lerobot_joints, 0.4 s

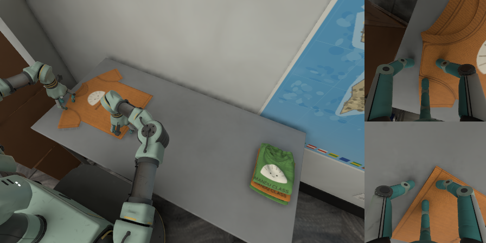R joints 93 -13 -104 65 -109 93 139, 482 156 16, 0 0 -100, 0 100 0, 51, tips 0 -34 147, 29 17 146, -29 17 146. L joints 105 67 -122 75 -105 88 -51, 479 554 16, 1 0 -100, 87 -50 1, 51, tips 0 34 147, 29 -17 146, -29 -17 146. Torso joints 210. Base. Camera 153 -308 888, 49 21 -85, 43 -90 3
{"right_j1.pos": 93.0, "right_j2.pos": -13.1, "right_j3.pos": -103.7, "right_j4.pos": 65.2, "right_j5.pos": -109.2, "right_j6.pos": 93.4, "right_j7.pos": 139.2, "right_grip.pos": 36, "right_thumb_x.pos": 0.0, "right_thumb_y.pos": -33.5, "right_thumb_z.pos": 146.7, "right_index_x.pos": 28.8, "right_index_y.pos": 17.0, "right_index_z.pos": 146.3, "right_middle_x.pos": -29.1, "right_middle_y.pos": 17.1, "right_middle_z.pos": 146.2, "left_j1.pos": 105.5, "left_j2.pos": 67.2, "left_j3.pos": -122.1, "left_j4.pos": 74.8, "left_j5.pos": -105.1, "left_j6.pos": 88.0, "left_j7.pos": -51.4, "left_grip.pos": 36, "left_thumb_x.pos": 0.0, "left_thumb_y.pos": 33.6, "left_thumb_z.pos": 146.7, "left_index_x.pos": 29.3, "left_index_y.pos": -17.2, "left_index_z.pos": 146.5, "left_middle_x.pos": -29.1, "left_middle_y.pos": -16.7, "left_middle_z.pos": 146.2, "t1.pos": 209.8, "forward.pos": 0.0, "left.pos": 0.0, "turn_left.pos": 0.0}

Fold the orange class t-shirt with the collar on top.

{"right_j1.pos": 92.7, "right_j2.pos": -13.4, "right_j3.pos": -104.0, "right_j4.pos": 64.5, "right_j5.pos": -109.1, "right_j6.pos": 93.4, "right_j7.pos": 138.8, "right_grip.pos": 33, "right_thumb_x.pos": 0.0, "right_thumb_y.pos": -28.6, "right_thumb_z.pos": 146.8, "right_index_x.pos": 26.1, "right_index_y.pos": 15.5, "right_index_z.pos": 147.5, "right_middle_x.pos": -25.9, "right_middle_y.pos": 15.5, "right_middle_z.pos": 147.3, "left_j1.pos": 105.0, "left_j2.pos": 67.1, "left_j3.pos": -122.1, "left_j4.pos": 74.3, "left_j5.pos": -104.9, "left_j6.pos": 87.7, "left_j7.pos": -51.6, "left_grip.pos": 33, "left_thumb_x.pos": 0.0, "left_thumb_y.pos": 30.0, "left_thumb_z.pos": 146.5, "left_index_x.pos": 26.3, "left_index_y.pos": -15.2, "left_index_z.pos": 146.5, "left_middle_x.pos": -26.2, "left_middle_y.pos": -14.7, "left_middle_z.pos": 147.4, "t1.pos": 209.4, "forward.pos": 0.0, "left.pos": 0.0, "turn_left.pos": 0.0}
